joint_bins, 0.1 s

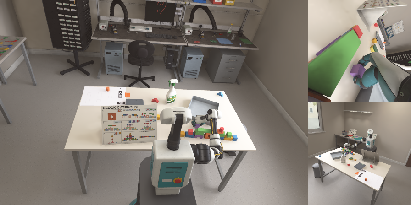R joints 40 37 88 72 -96 -82, 567 -355 27, 34 -2 -94, 7 100 0, 31, tips 15 24 124, 23 70 125, 7 70 125, -10 40 62, -21 40 56. Torso joints 226. Base. Camera -618 226 1256, 76 -12 -63, -7 -99 10

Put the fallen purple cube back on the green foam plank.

127 131 135 129 130 139 42 128 128 128 128 128 128 128 128 128 128 128 127 128 128 128 128 128 128 128
